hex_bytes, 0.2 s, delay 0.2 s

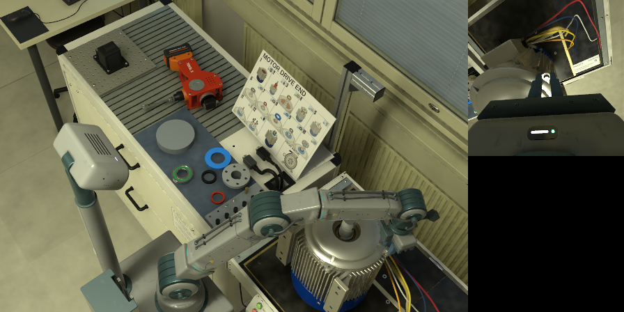R 465 1446 743, 1 100 -1, 30 -1 -95, 16. Base. Camera 1798, 1 81 59, 100 -2 0

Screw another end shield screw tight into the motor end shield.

8017FC8098067E82A1DB6800800800
